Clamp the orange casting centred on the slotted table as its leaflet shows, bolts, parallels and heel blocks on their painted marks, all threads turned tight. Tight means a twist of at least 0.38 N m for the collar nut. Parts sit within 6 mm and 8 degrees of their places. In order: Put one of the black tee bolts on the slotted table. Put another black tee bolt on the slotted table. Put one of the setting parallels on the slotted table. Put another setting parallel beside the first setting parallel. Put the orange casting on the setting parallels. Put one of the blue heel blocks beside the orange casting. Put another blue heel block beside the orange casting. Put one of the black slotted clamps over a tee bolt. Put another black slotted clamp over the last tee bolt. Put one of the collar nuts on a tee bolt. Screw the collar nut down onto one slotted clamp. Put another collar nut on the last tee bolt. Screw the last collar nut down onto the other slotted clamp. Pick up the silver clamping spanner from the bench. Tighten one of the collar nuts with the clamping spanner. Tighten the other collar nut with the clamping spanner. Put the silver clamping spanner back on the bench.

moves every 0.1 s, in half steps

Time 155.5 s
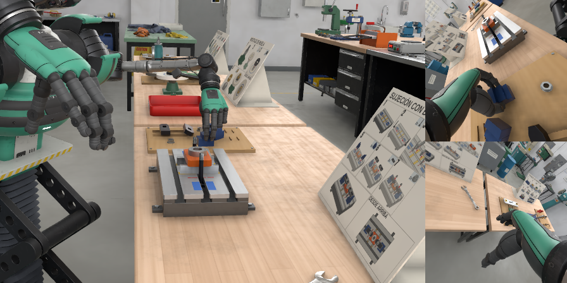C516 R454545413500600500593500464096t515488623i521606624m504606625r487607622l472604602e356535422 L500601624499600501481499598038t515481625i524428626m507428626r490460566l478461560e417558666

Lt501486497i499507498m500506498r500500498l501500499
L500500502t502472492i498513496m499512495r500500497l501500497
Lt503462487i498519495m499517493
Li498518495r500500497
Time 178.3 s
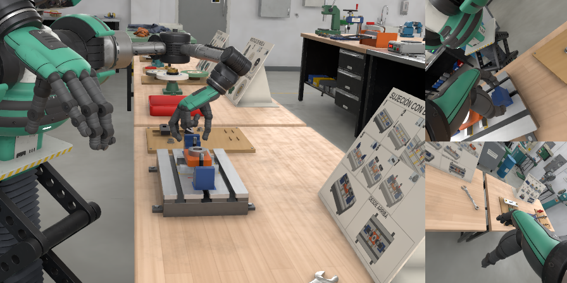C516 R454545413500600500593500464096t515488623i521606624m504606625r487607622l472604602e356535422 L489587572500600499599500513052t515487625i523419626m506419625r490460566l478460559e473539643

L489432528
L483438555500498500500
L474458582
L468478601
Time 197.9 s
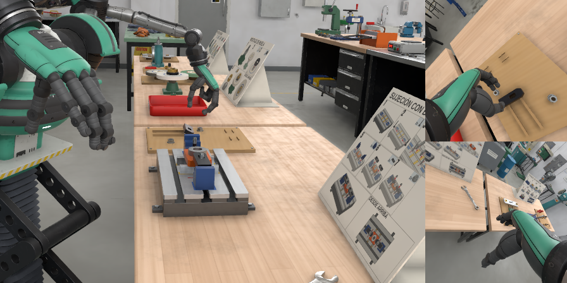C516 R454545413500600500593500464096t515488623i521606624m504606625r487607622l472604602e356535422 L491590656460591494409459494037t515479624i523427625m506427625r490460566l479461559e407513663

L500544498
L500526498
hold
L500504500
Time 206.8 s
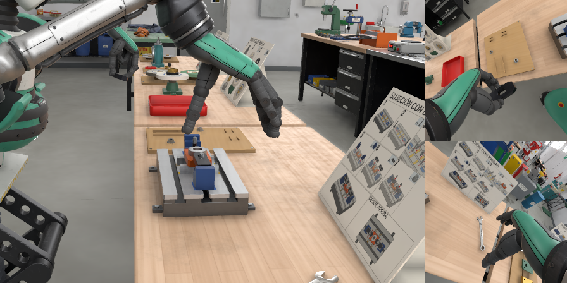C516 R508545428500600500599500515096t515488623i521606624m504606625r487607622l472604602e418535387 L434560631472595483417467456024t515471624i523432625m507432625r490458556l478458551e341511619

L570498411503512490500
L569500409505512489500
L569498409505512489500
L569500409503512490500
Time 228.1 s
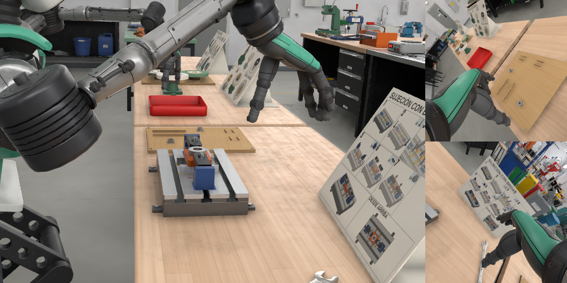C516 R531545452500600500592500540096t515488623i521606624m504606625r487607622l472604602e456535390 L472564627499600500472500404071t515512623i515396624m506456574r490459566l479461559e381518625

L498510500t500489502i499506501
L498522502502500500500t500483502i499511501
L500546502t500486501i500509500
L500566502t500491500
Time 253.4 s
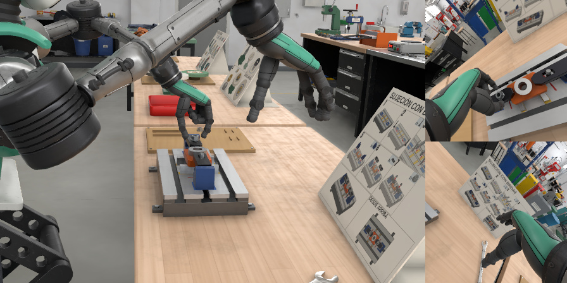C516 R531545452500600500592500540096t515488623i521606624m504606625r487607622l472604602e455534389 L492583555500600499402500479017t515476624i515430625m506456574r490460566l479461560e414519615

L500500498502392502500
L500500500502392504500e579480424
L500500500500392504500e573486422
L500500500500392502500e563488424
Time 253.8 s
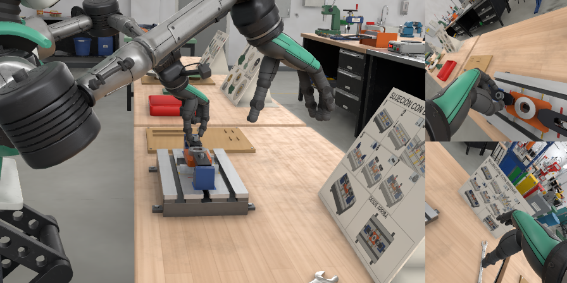C516 R531545452500600500592500540096t515488623i521606624m504606625r487607622l472604602e455534389 L492583556501600499450500413017t515476624i515430625m506456574r490460566l479461560e429516601

Re502502500 L498502498500394502500e553484421
L498498498500400504500
L498498500500414504500e534502447
L498500500500436502500e524500463
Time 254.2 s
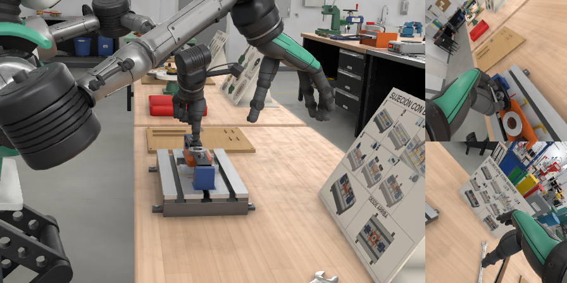C516 R532545452500600500592500540096t515488623i521606624m504606625r487607622l472604602e455534389 L492583556500600500516500401017t515476624i515430625m506456574r490460566l479461560e437515589

L500498500500458500500e510488469
L498498500500478502500
L498500500498490502500
L500500500500496500500
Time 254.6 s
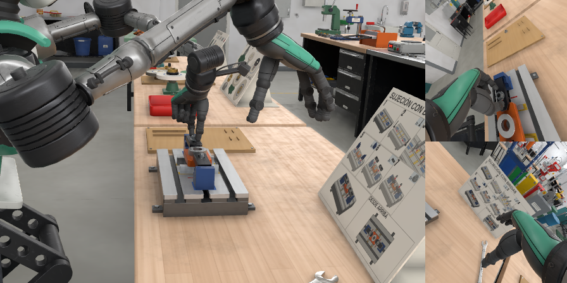C516 R531545452500600500592500540096t515488623i521606624m504606625r487607622l472604602e455533389 L492583556500600500536500407017t515476624i515430625m506456574r490460566l479461560e439514585

hold
L500500500500500500500
hold
Lt500498500
L500500500500498500500t500495500i500505500
L500500498500494500500t500495500
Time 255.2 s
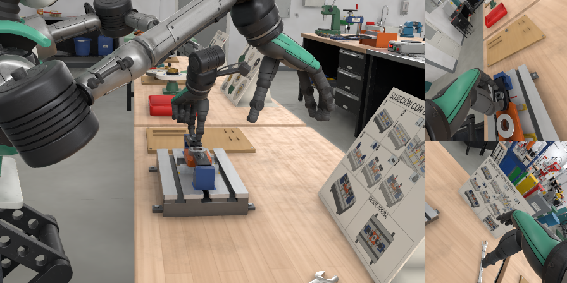C516 R531545452500600500592500540096t515488623i521606624m504606625r487607622l472604602e455534389 L492583556500600500537500407015t515474624i515431625m506456574r490460566l479461560e439514585

L500500498500496500500t500495500
L500500500500502500500t500495500i500505500
L500502500500506500500t500496500i500505500
L500500500500506500500t500496500
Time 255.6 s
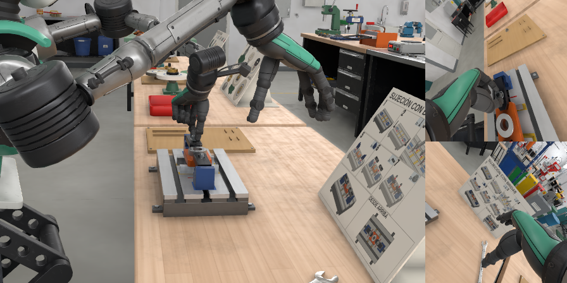C516 R532545452500600500592500540096t515488623i521606624m504606625r487607622l472604602e455534389 L492584555500600500537500407007t515469625i515436625m506456574r490460566l479461560e439514585

L500500500500516500500t500495500i500501500
L500500500500532500500t500496499i501504499r500500499
L498500500500554500500t501492497i502509497m500500498r500500498l500499498
L498500500500574498500i502510497m500500497r500500497l501500497e471472530
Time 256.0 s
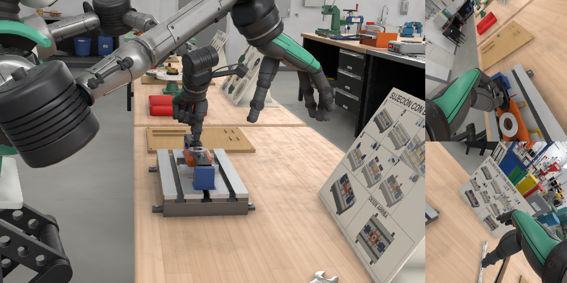C516 R532545452500600500592500540096t515488623i521606624m504606625r487607622l472604602e455534389 L492584555500600500517500401004t516466625i516438626m506456574r490460566l479461560e437513587

L498498500500592498500t500490497i502512497r500500497
L500498498502602498500t500489497i502512497m500500497r500500497l501500497
L500498498502606500500t500488496i502513496m500500497r500500497e445486563
L500498498502608500500t500487496i501514496m500500497r500500497l500500498
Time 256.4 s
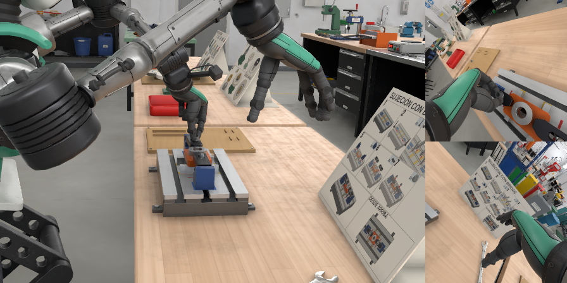C516 R532545452500600500592500540096t515488623i521606624m504606625r487607622l472604602e455534389 L492584555500600500460500408004t516466624i516439626m506456571r490460562l479461556e429508597

L498498500500608498500m500500497r500500497l500500498e430498569
L498498500500608498500
L498498500500608498500i502513495m500500497r500499497l500499498
L498498500500608500500e429528561
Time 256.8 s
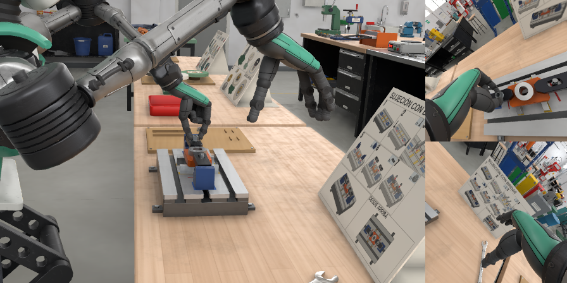C516 R531545452500600500592500540096t515488623i521606624m504606625r487607622l472604602e455534389 L492584555500600501405500469004t516466624i515440626m507456567r490460559l479460554e415510611

L500498502500602498500
L500498502500594498500m500500497r499499499l500499498
L500498504498588498500
L502498504498584500500
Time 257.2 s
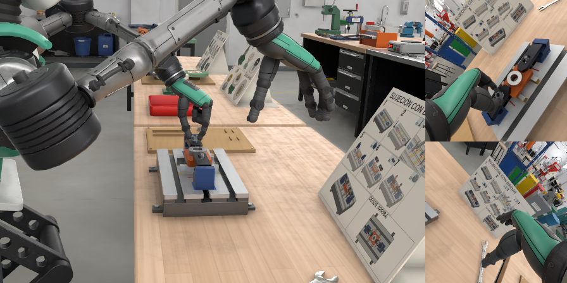C516 R531545452500600500592500540096t515488623i521606624m504606625r487607622l472604602e455534389 L492584555500600501407500536004t516466624i515439625m507456564r490459557l478459551e406516618

L502498504500582500500m500499499r500499499l500499499e502560516
L502500504500586500500e519580510
L500500504500594500500
L500500502500602500500
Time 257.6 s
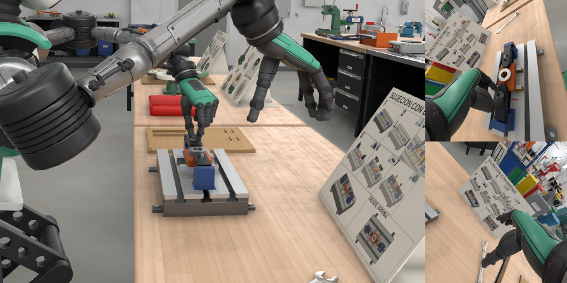C516 R531545452500600500592500540096t515488623i521606624m504606625r487607622l472604602e455534389 L492584555500600501443499582004t516466624i515440625m507455563r490458556l478458551e408529620

L500500500500608500500
L500500498500610502500e575528454
L500500498502610502500
L500500498502604502500
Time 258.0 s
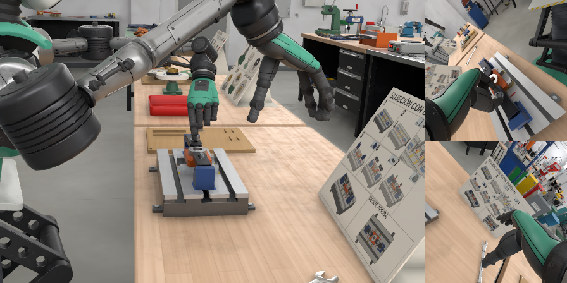C516 R531545452500600500592500540096t515488623i521606624m504606625r487607622l472604602e455534389 L492584555501600500514500599004t516466624i515440625m507455563r490458556l478458551e422535612

L500502498502596502500e572498433
L500500498502580502500
L500500500502558502500e540486453
L500500500502538502500
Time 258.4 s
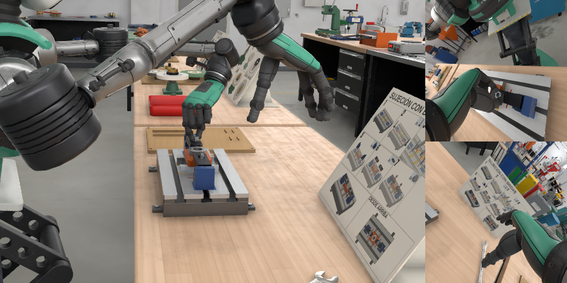C516 R532545452500600500592500540096t515488623i521606624m504606625r487607622l472604602e456534390 L492584555500600499564501577004t516466624i516440625m507455563r490458556l478458551e433535601

L498500500502520500500
L498500500502510500500
hold
hold
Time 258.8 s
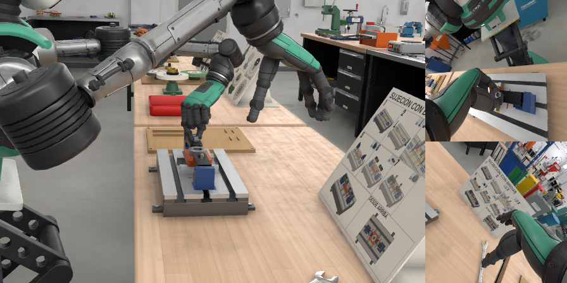C516 R531545452500600500592500540096t515488623i521606624m504606625r487607622l472604602e455534389 L492584555500600500571500570004t516466624i516440625m507455563r490458556l478458551e435534599

L500498500502498500500t500490497i502510497r500499500
L500498500500494500500t500497499i501503499
L500498500500492500500t500501500i500499500r500501500
L500498500500490500500t500501500r500501500
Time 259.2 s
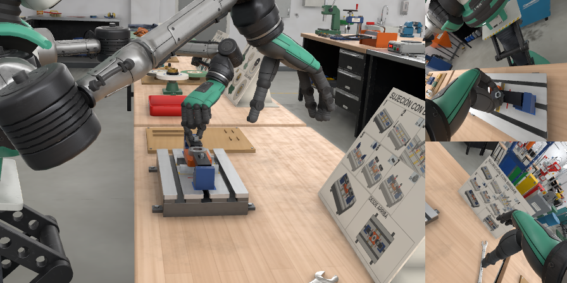C516 R531545452500600500592500540096t515488623i521606624m504606625r487607622l472604602e455534389 L492584555500600500569500572006t516467624i516438625m507455563r490458556l478458551e434534600

L500496500500478500500t500502500i499498500
L498498500500462500500t500502500
L498498500500438500500t500506500i500494500m500500502r500500501l500501501e459496545
L498500502498420500500t500507500i500494500m500499504r500502503l501503503
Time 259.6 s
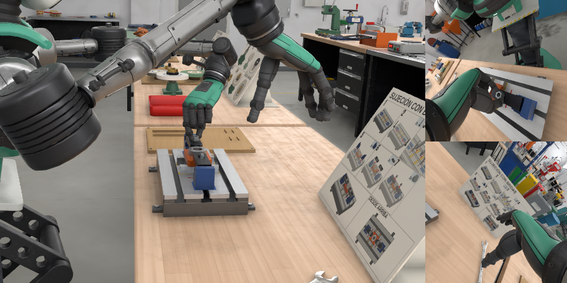C516 R532545452500600500592500540096t515488623i521606624m504606625r487607622l472604602e455534389 L492584555500600501555499584009t516469624i515437625m507455563r490458556l478458551e430534605

L500498502498404500500t500505500m500501506r500501506l500501504e429490563
L498498502498396498500m500502508r500501504l500501503
L498496500498394498500m500502505r500500503l501500505e420476554
L498496500498394498500m499500505r500500502l501501504
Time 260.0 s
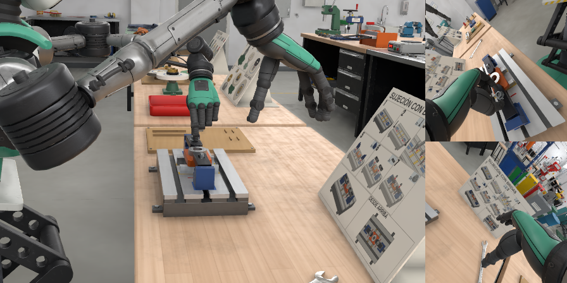C516 R531545452500600500592500540096t515488623i521606624m504606625r487607622l472604602e455534389 L492584556500600501483499598016t515475624i515431626m507457571r490460561l478460555e416532617

L500496498498398498500m499500502r500500502l501501504
L500498496498404498500m500500502r500500502l500500502e453444514
L500498496498410498500m500500501r500500502
L500496498498414498500r500500502l500500501e481436492
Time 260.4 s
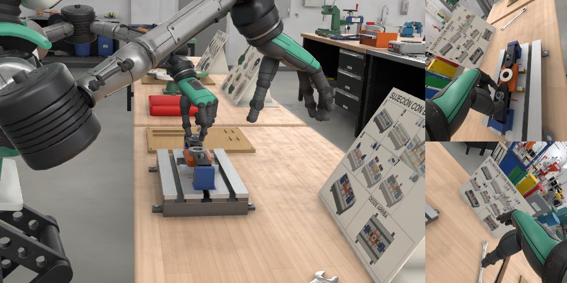C516 R531545452500600500592500540096t515488623i521606624m504606625r487607622l472604602e456534389 L492584555500600501430499571017t515475624i515431626m506457573r490460564l479461559e406521620

L498498498498416500500r500500502e495460491
L498498498498412500500m500500501e511486491
L500502500500406500500
L504498500500398500500
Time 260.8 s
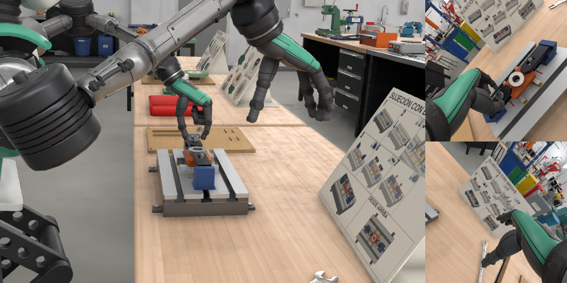C516 R531545452500600500592500540096t515488623i521606624m504606625r487607622l472604602e456534389 L492583555500600500401500511017t515475624i515431626m506457574r490460566l479461560e407517618

L502500500500394502500
L500500498500392502500e574476443
L500500498500392502500
L500500500500390502500e579486424
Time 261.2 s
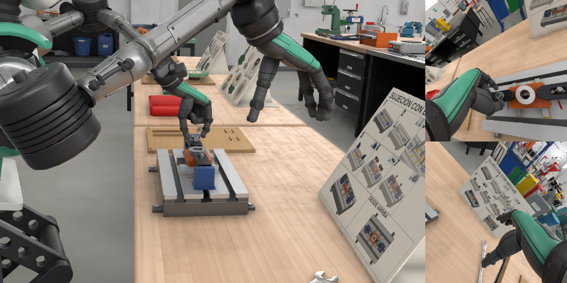C516 R531545452500600500592500540096t515488623i521606624m504606625r487607622l472604602e455534389 L492583555500600499419500442017t515475624i515431626m506457574r490460566l479461560e420513608

L500502500500390502500e573484418
L500500500502392502500
L500500500500394504500
L498500500500400504500e549524444
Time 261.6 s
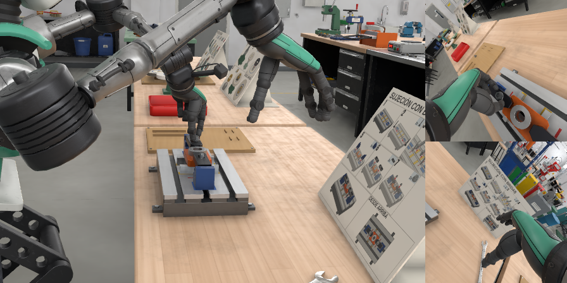C516 R531545452500600500592500540096t515488623i521606624m504606625r487607622l472604602e456534390 L492583556501600500479500402017t515475624i515431626m506457574r490460566l479461560e433512594

L498500500499408504500
L498500498500430502500e527508460
Re498500500 L498502498500452502500e514492466
L498498500500472502500e507484475
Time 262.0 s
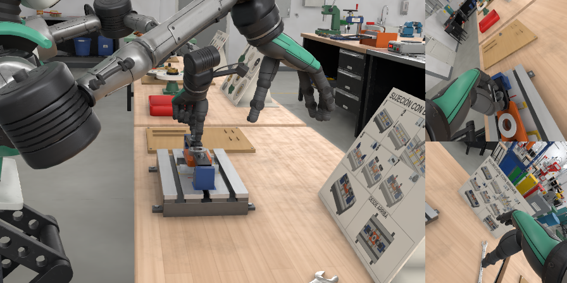C516 R532545452500600500592500540096t515488623i521606624m504606625r487607622l472604602e455534389 L492584555501600500530500404017t515475624i515431626m506457574r490460566l479461560e438514586

L498498500498484500500e502484484
L500498500
L500502500500498500500
hold
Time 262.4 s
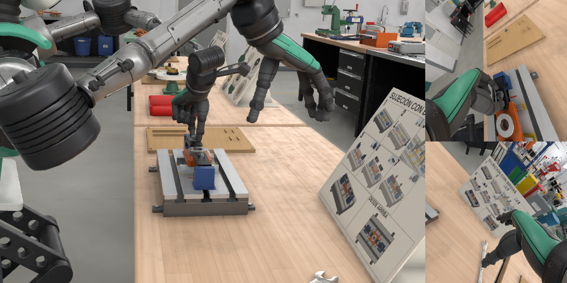C516 R531545452500600500592500540096t515488623i521606624m504606625r487607622l472604602e455534389 L492584556501600500537500407017t515475624i515431626m506457574r490460566l479461560e439512584

hold
hold
L498500500500496500500t500495500i500505500
L498500500500492500500
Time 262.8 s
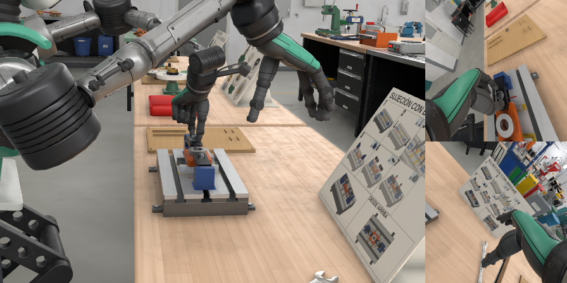C516 R531545452500600500592500540096t515488623i521606624m504606625r487607622l472604602e455534389 L492584556500600500538500408014t516473624i515433626m506457574r490460566l479461560e439512584

L500500500t500495500i500506500
L500500500500500500500t499495500i500506500
L500500500500506500500i500506500
L500500500500508500500t500496500i501506500
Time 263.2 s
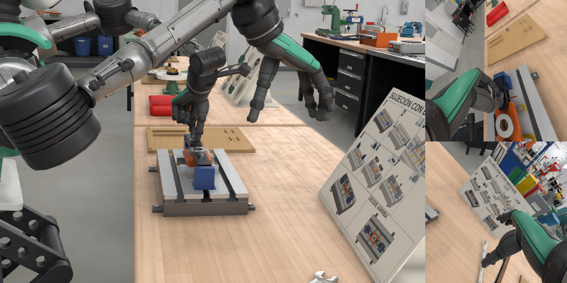C516 R532545452500600500592500540096t515488623i521606624m504606625r487607622l472604602e455534389 L492584556500600500539500408006t515469625i515438626m506457574r490460566l479461560e439512583

L500500500500520500500t500499499i500502499
L500500500500538500500t501494498i501506498m500500499r500500499l500500499
L500500500500562500500t501489497i502511496m500500497r500500497l501500497
L500500498500580498500t500487496i502513496e468472534
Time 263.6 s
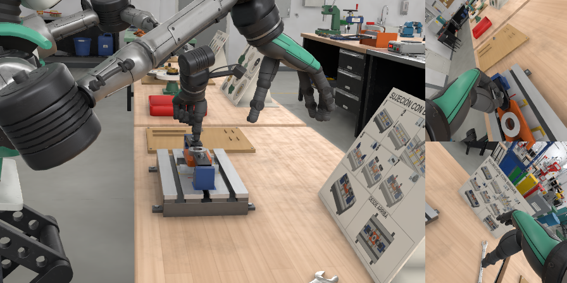C516 R532545452500600500592500540096t515488623i521606624m504606625r487607622l472604602e455534389 L492584556500600500508500400004t516467624i516440625m506457573r490460564l479461558e437511586

L498498498500596498500m500500497r500500497
L498498500502604498500i502514495m500500497r500500497l501500497
L498498500502608500500m500500497e444488565
L500498500502608498500m500500497r500500497
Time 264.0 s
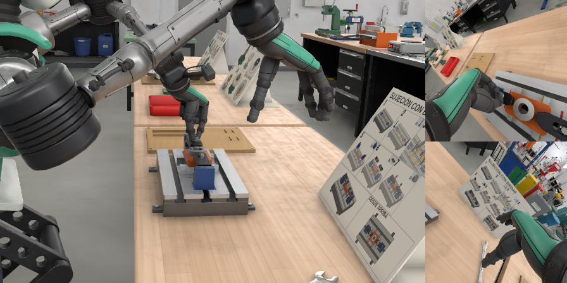C516 R532545452500600500592500540096t515488623i521606624m504606625r487607622l472604602e455534389 L492584556500600501440500420004t516467624i516440625m506456569r490460561l480461555e428506597

L498498500500608498500i502513496m500500497r500500497l500500498e428500571
L498498500500608498500
L498498500500610498500t500487496m500500497r500499498l500499498
L500498502500608498500e432526557
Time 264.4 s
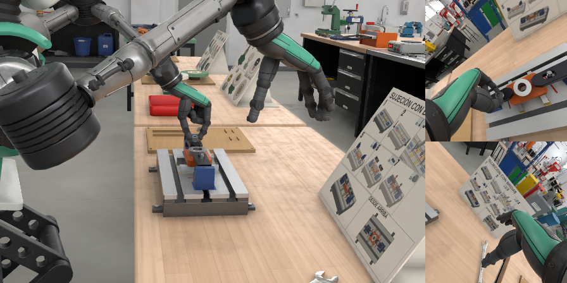C516 R531545452500600500592500540096t515488623i521606624m504606625r487607622l472604602e455534389 L492584555500600501401500483004t516467624i516440626m507456566r491460558l479460553e414509611

L500498502500598498500m500500497r499499498
L500496502500590498500
L500498502500584498500m500499498r499499499l500499499
L502498504500580500500
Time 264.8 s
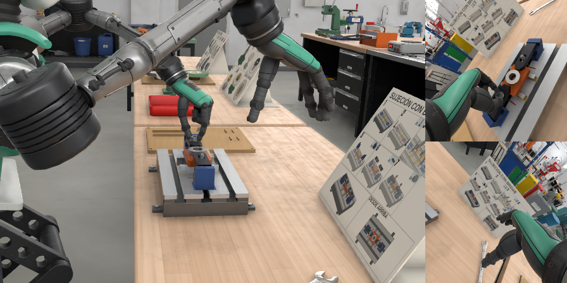C516 R532545452500600500592500540096t515488623i521606624m504606625r487607622l472604602e455534389 L492584555501600501410500544004t516467624i516440626m507456564r490459557l479459552e406514618

L502498504500580500500e502574520
L502500504500586500500t500488496r500498499l500499499e518600516
L500502504500594502500e534598502
L499500504500602502500
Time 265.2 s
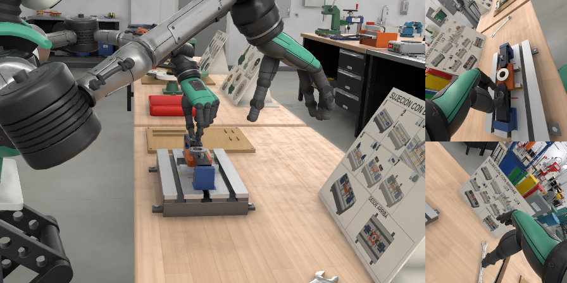C516 R531545453500600500592500540096t515488623i521606624m504606625r487607622l472604602e455534389 L492584556500600501452499588004t516467624i516440626m507455563r490457556l478458551e409530620

L498502500500608502500
L500500498500610500500e579524452
L502500498500610502500
L500500498502604502500
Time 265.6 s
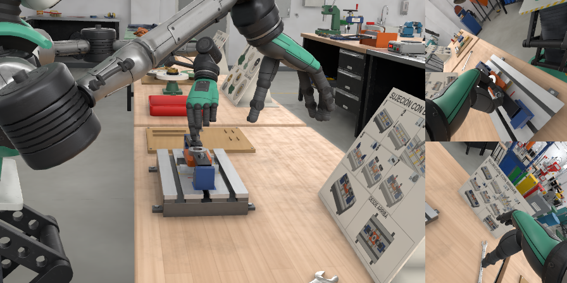C516 R532545452500600500592500540096t515488623i521606624m504606625r487607622l472604602e455534389 L492584555501600500525500597004t516467624i516440626m507455563r490457556l478458551e422536612

L500500498502596502500e570496433
L500500498502578500500
L500500500502556502500e539484455
L498500500502534502500
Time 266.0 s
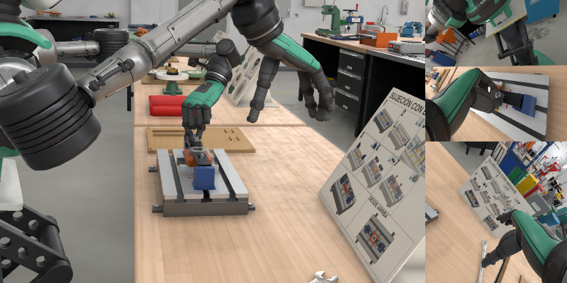C516 R531545452500600500592500540096t515488623i521606624m504606625r487607622l472604602e455534389 L492584555500600499567501574004t516467624i516440626m507455563r490457556l478458551e433536601

L500500500502520500500
L500500500
hold
hold
L500498500502498500500t499492498i501510497
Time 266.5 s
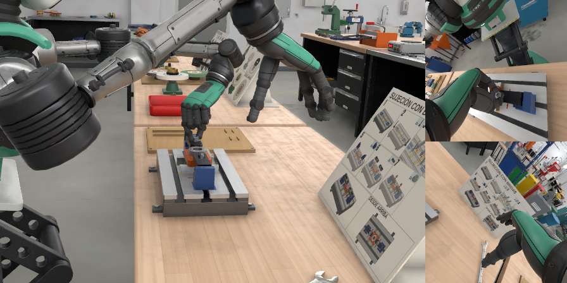C516 R531545452500600500592500540096t515488623i521606624m504606625r487607622l472604602e455534389 L492584555500600499571500570004t516467624i516440626m507455563r490457556l478458551e435535599

L500498500502496500500t500498499i501503499
L500498502500492500500t500501500i500499500
L498498502500490500500t500501500i500498500
L498498500500478500500t500502500
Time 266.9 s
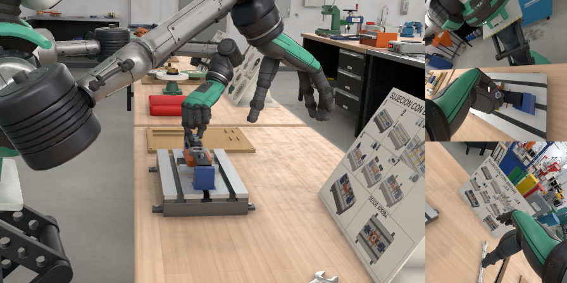C516 R531545452500600500592500540096t515488623i521606624m504606625r487607622l472604602e455534389 L492584555500600500568500573007t516469624i516438626m507455563r490457556l478458551e434535600

L500498500500462500500t500502500i499498500
L500498500498438500500t500506500i499493500m500500502r500501502l500501501e457498546
L500498502498420500500r500502504l500501504
L498498502498404500500m500501507r500501503l500501503
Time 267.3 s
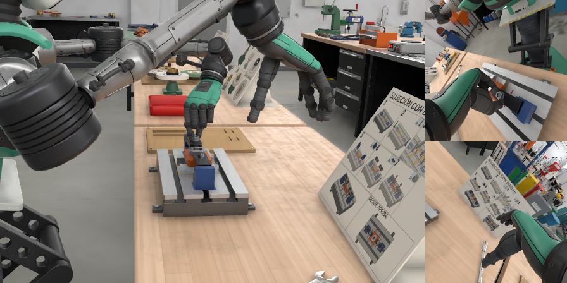C516 R532545452500600500592500540096t515488623i521606624m504606625r487607622l472604602e455534389 L492584555500600500543500590012t515472624i515434626m507455564r490458557l478459551e427535608

L498498502498396500500m500501504r500501506l501502506e421488562
L498498500498394498500m500502505r500501505l500500503
L500498500498394498500m500501504r500500504l500500503
L500498498498398498500r500500502l500500502e437462530
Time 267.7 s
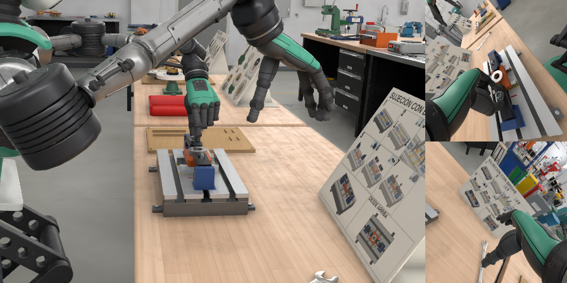C516 R531545452500600500592500540096t515488623i521606624m504606625r487607622l472604602e456534389 L492584556500600501474499596016t515475624i515431626m507457570r490460563l478460557e412532619

L500496498498404498500r500500502
L498496498498408498500m499499502
L498498498498412498500l501500501
L500498496498414500500r500500501
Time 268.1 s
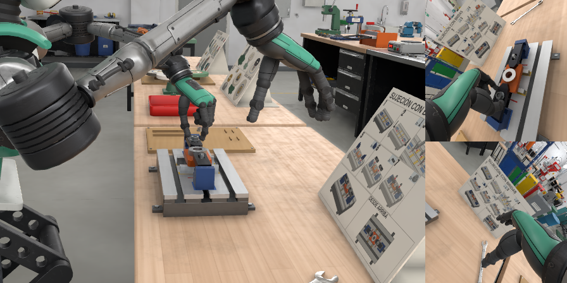C516 R531545452500600500592500540096t515488623i521606624m504606625r487607622l472604602e455534389 L492584556500600500415500553016t515475624i515430626m506457573r490460565l478461559e405523621

Re498500500 L500500498500410500500e517482488
L500500498500404502500
L502500500500398500500m500500501
L502498500500394500500e567476453
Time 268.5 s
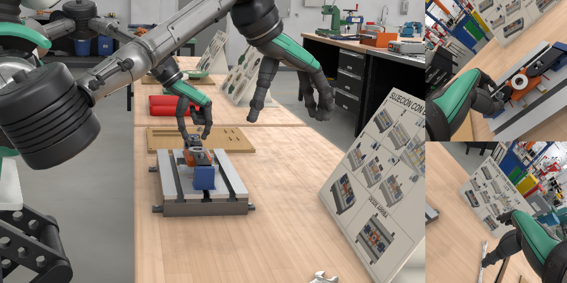C516 R531545452500600500592500540096t515488623i521606624m504606625r487607622l472604602e455534389 L492584555500600499400500491016t515475624i515430626m506457574r490459566l479461559e410519617

L502500500500392500500
L502500500500392502500e578482434
L500502500500392504500e579484424
L500500500502390504500e573482420
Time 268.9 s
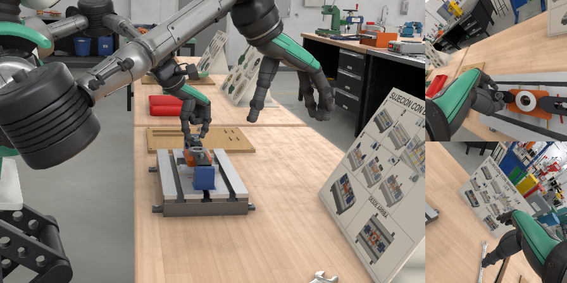C516 R531545452500600500592500540096t515488623i521606624m504606625r487607622l472604602e455534389 L492584556501600499432499427016t515475624i515430626m506457574r490459566l479461559e424516606

L500500500502390502500
Re500500500 L498500498500394504500e555490423
L498500498500400504500e544488428
L500496500500410502500
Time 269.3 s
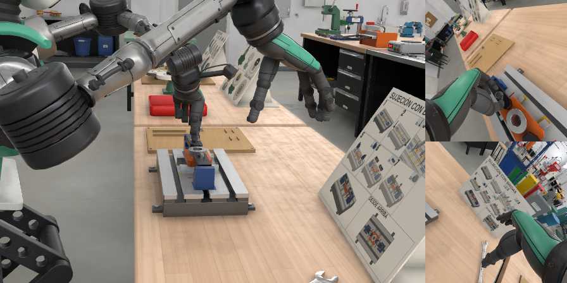C516 R531545452500600500592500540096t515488623i521606624m504606625r487607622l472604602e455534389 L492584556501600500498500400016t515475624i515430626m506457574r490459566l479461559e435513591

L498498500500432502500e526510465
L498500500498454502500e515502476
L500500500500474502500e505488477
L500498500500486500500
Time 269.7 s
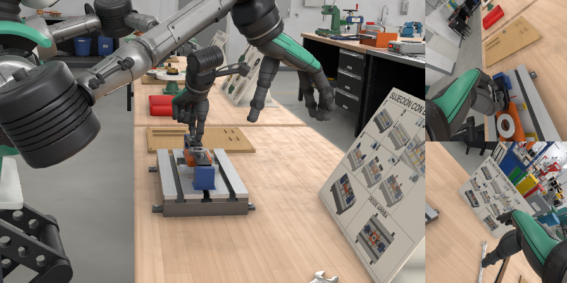C516 R532545452500600500592500540096t515488623i521606624m504606625r487607622l472604602e455534389 L492583556500600500534500406016t515475624i515430626m506457574r490459566l479461559e439514585

hold
hold
hold
hold
hold
